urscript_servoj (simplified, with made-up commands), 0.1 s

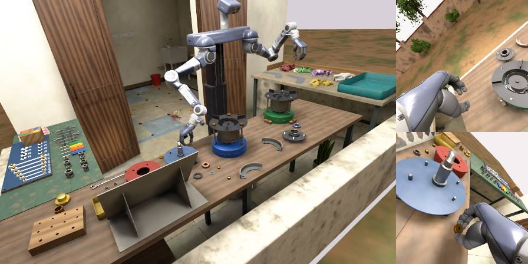R joints 91 67 -124 82 31 -73 126, 294 -561 41, 0 0 -100, -25 -97 0, 16, tips 15 29 124, 24 62 125, 6 58 125, -10 41 57, -22 41 52. L joints 91 71 -46 110 82 -100 2, 372 411 425, 0 0 -100, -100 10 0, 22, tips 15 -28 124, 24 -65 125, 6 -65 125, -10 -41 65, -22 -39 59. Torso joints 701. Base. Camera 1405 -1134 782, -76 45 -47, 55 83 -9
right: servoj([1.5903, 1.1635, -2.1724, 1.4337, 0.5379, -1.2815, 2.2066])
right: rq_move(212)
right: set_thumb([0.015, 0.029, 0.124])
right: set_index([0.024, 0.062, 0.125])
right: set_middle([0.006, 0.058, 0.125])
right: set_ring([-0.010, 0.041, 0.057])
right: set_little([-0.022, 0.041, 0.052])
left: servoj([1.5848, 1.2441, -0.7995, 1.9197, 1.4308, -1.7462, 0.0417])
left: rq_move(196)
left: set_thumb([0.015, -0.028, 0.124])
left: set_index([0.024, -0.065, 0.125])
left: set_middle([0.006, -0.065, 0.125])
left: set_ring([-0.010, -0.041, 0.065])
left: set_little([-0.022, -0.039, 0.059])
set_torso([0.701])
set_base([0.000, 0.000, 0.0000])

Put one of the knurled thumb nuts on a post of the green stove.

right: servoj([1.6200, 1.2536, -2.1295, 1.5497, 0.6013, -1.3500, 2.1794])
right: rq_move(253)
right: set_thumb([0.016, 0.039, 0.122])
right: set_index([0.022, 0.054, 0.123])
right: set_middle([0.006, 0.054, 0.123])
right: set_ring([-0.010, 0.042, 0.056])
right: set_little([-0.022, 0.041, 0.051])
left: rq_move(197)
left: set_index([0.024, -0.066, 0.125])
left: set_little([-0.021, -0.039, 0.059])
